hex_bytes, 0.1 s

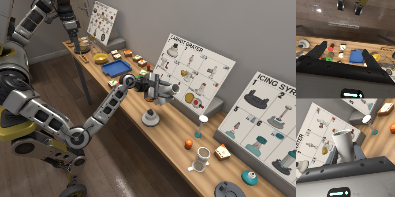R 103 495 604, 90 39 17, -8 54 -84, 45. L -369 363 818, 0 100 0, -52 0 86, 110. Base. Camera 1558, 0 67 74, 100 0 0

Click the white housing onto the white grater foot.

83179C7127FD8E66BBAE1800800800800800800000800800800
